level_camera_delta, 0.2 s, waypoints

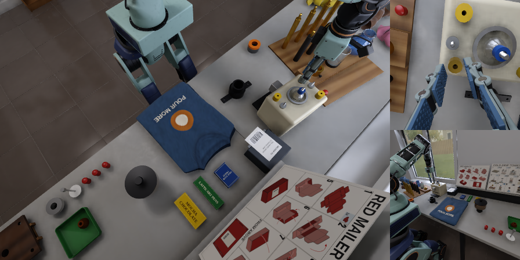R 373 569 425, -1 100 -1, -53 -1 -85, 32. Base. Camera 759, -4 93 36, 100 4 0

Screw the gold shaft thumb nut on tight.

R500511500500500500500 B500500500
